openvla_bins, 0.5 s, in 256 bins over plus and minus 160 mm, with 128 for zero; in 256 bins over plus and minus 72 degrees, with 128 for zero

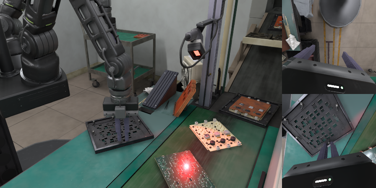R -62 147 801, 2 89 45, 100 -2 0, 14. L -179 -264 1238, 2 89 45, -67 -32 67, 110. Camera 526, -2 -89 -45

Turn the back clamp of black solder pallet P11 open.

128 133 130 128 128 128 32 128 128 128 128 128 128 255
